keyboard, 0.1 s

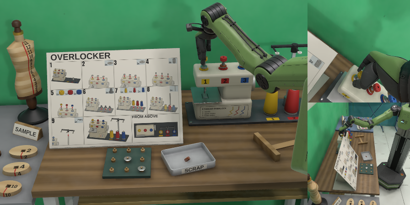R 158 612 1427, 0 100 0, -9 0 100, 18, tips 15 24 125, 15 70 126, 7 44 71, -10 40 66. Base. Camera 856, -1 48 87, 100 3 0

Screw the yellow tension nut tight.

> d8 f1 w3 e2
